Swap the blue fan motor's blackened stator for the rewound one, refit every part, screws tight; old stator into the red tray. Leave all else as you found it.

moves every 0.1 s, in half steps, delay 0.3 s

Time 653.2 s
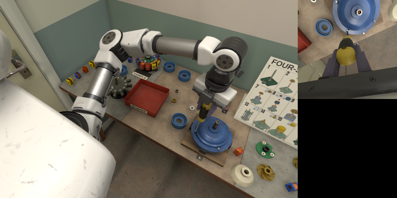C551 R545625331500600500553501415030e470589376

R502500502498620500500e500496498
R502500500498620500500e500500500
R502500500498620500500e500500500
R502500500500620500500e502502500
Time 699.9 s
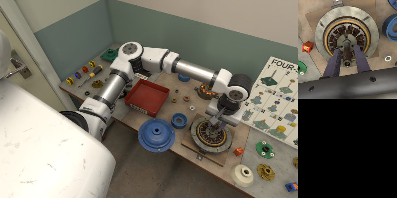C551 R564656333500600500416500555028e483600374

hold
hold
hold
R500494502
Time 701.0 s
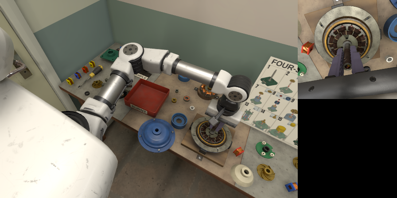C551 R564656333499600499416500555014e483601374

hold
R500436500
hold
hold
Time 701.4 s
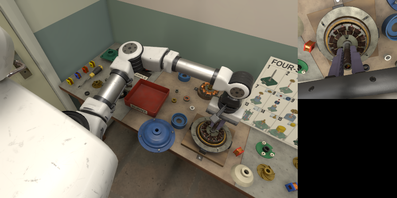C551 R564652333500600499416500555014e483599374

R500502500
R498488502
R489460507
R479440515498500498500
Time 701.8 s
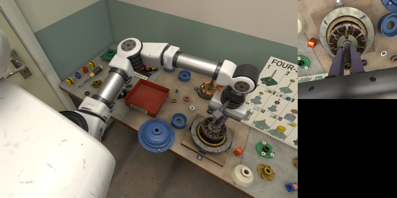C551 R564647333500600500416500555014e483596373

R454450533
R430470552
R418484563
R416490563
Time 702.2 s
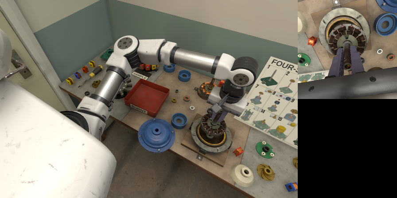C551 R558639338500600499416501555014e477593375

R414492562
R414492562
R414490562
R416490563e400502499
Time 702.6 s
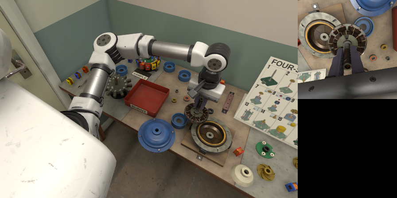C551 R543639350500600499416501555014e457594380

R414492562e398488489
R414492562e401488483
R414492562e407502482
R416492563e413514482
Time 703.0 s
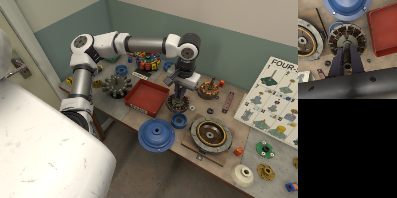C551 R523639365500600500416500555014e436595380

R416492561e415508476
R420494559e422482467
R435504548e436484470
R452512535e453498479
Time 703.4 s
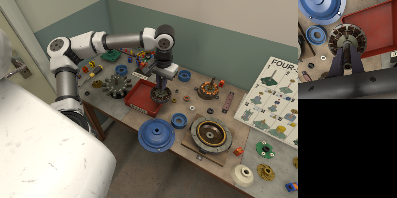C551 R505639378500600500416500555014e418597376

R475518518e478512493
R489516507e488510497
R500506498e498508502
Re498500500
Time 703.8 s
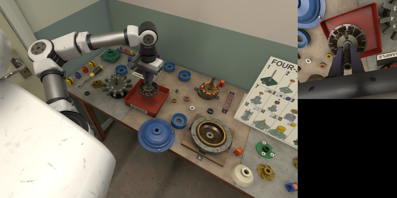C551 R497643385500600500416500555014e408597371

hold
hold
R500502502506500498500
R502518506514500495500
R503538512527500492500
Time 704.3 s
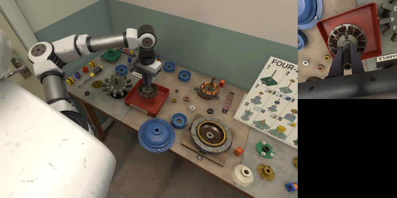C551 R497644385500600500416500555014e407598372

R503552514533500490500
R503552512529500492500
R502544506520500493500
R500530502
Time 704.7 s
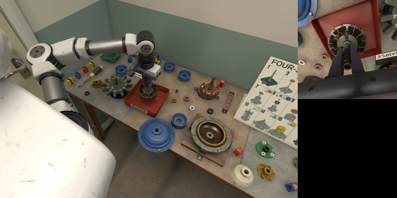C551 R497653387506598517416495554014e404601370

R500518498504500498500
R500510500
R500510498
R500510500
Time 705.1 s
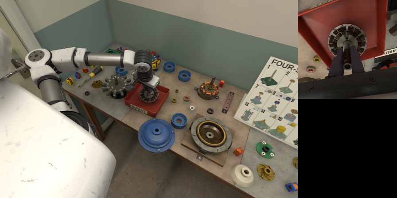C551 R498661388508596525416493554014e402604370

R500510500500500500500
hold
hold
R500514502498500500516
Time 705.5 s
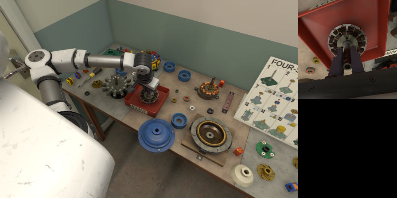C551 R498662388509596527416493554014e402604370

hold
R500512502
hold
hold
hold
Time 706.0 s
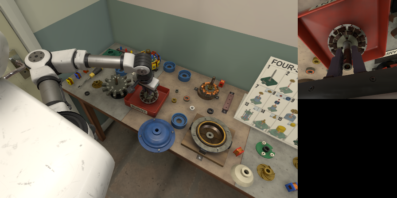C551 R498663389509596526416493554030e402605370

hold
hold
hold
hold
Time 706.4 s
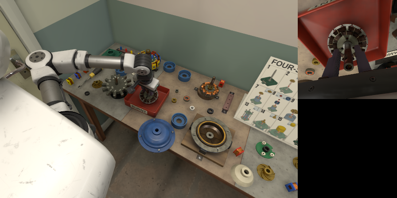C551 R498663388509596526416493554030e402605370

hold
R498486496
R499468492
R495440486
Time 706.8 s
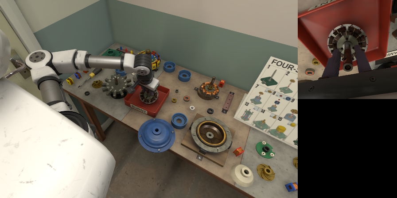C551 R498663388509596526416493554030e402605370

R497420480
R511414483496500502500
R535422492492500503500
R568452507490500503500
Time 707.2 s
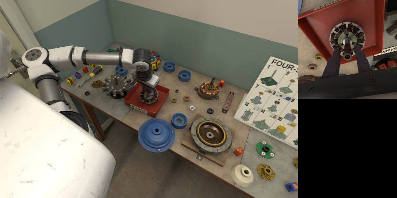C551 R497650385509596526416493554030e401599368

R595484516490500503500
R607502521490500503500
R609502523492500503500
R607502523492500501500
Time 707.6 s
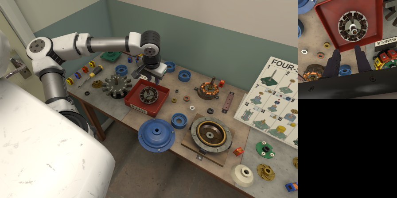C551 R509641386506598520416494554030e415593374

R609502523492500501500
R609502523492500501500
R609502523492500503500
R607504525492500503500
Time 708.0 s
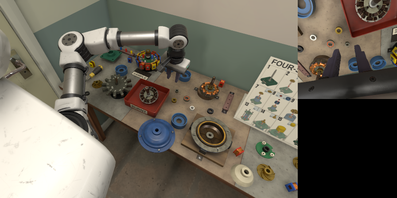C551 R532641390504599513416497554030e439593380

R609504525492500501500
R609504523494500502500
R607502523494500502500
R601504523494500502500
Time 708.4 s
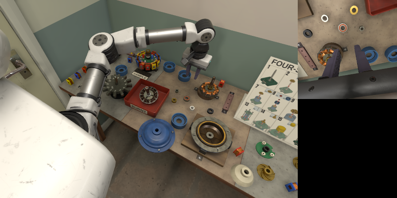C551 R555641395502600506416498555030e464595379

R591506522494500502500
R563514514496500502500
R532522508
R510518507
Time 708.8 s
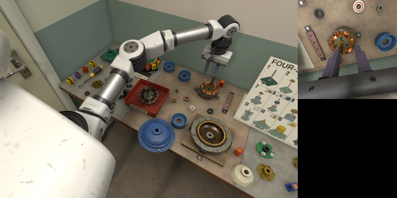C551 R576641399500600500416500555030e491598370

hold
hold
hold
R500516500
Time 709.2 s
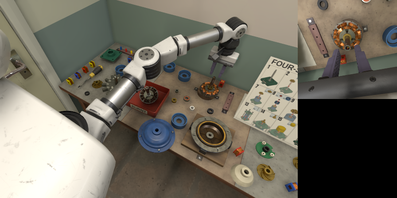C551 R580644400500600500416500555030e497600366

R500534500
R500556500
R500566500
R500558500
R500540500500500500470
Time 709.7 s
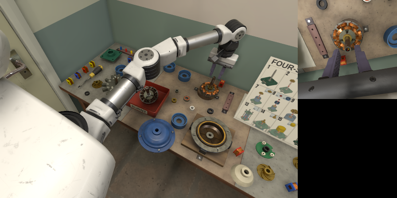C551 R580649400500600500416500555030e496603368

R500520500
R500510500
hold
hold
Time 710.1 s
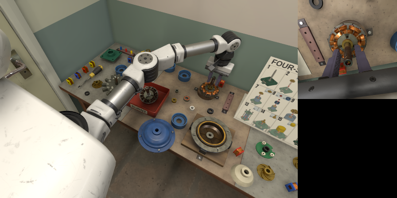C551 R580660400500600500416500555030e495607369

hold
hold
hold
R500488500
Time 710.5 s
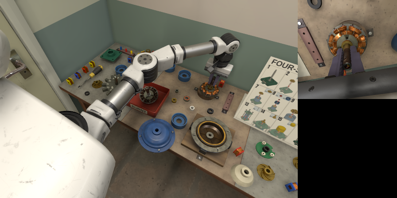C551 R580660400501600500416501554014e494608369

R500478500
R500462500
R500448498
R500436498
R499424492
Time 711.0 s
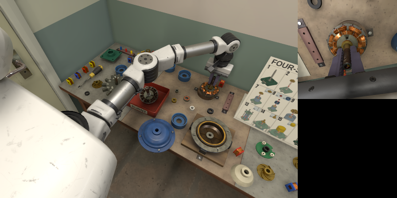C551 R580658400500600500416500555014e495606369

R494422470
R488432443
R483460423
R480480414
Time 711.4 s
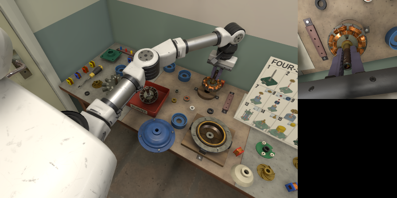C551 R580645398500600500416500554014e495600368

R480490408
R480490408
R480490406
R478490406
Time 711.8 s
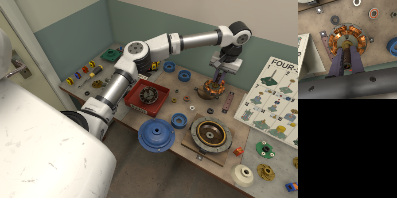C551 R575641378500600500416500555014e486596372

R478490408
R480490408
R480490408
R480492408
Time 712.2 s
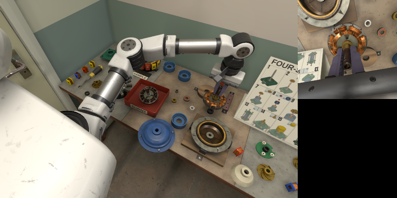C551 R571641362500600500416500555014e482595373

R480492410
R482496415
R486510435500500498500
R493526459
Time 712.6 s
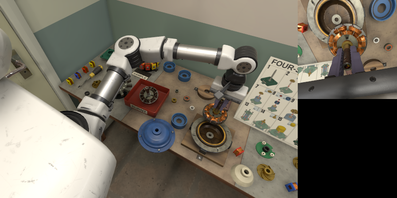C551 R566642341500600500416500555014e481593373

R495538484
R498538494
R498528498
R500514500
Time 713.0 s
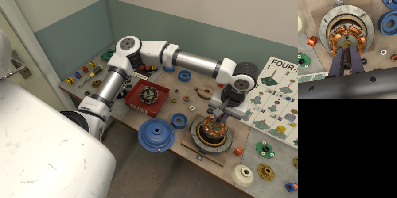C551 R564649333501600500416501555014e482595373

R500506500
R500506500
R498506500
R498512500
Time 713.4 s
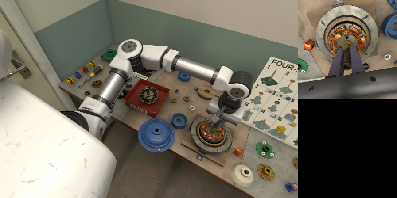C551 R565653333501600500416501555014e483597374

R500512500
hold
hold
R500512500
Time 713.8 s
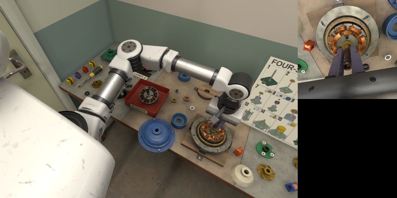C551 R564654333501600500416501555014e483598374

R500518500
R500524502
R500526502
R500526502
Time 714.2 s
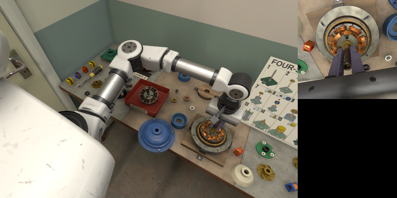C551 R564655333501600499416501555014e483598374

R500526500
R500528500
R500532500
R500534502
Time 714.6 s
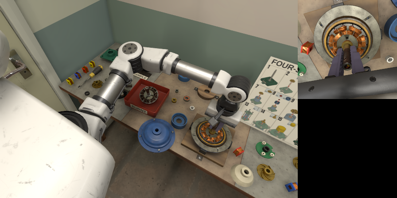C551 R565657333501600499416501555014e483600374

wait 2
R500526500
R500518500
R500510500
R500502502
R500500502
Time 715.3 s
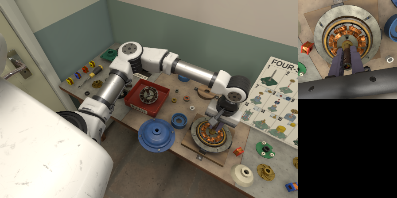C551 R565657333501600499416501555014e483600374

hold
R500500500
hold
R500492500500500500500
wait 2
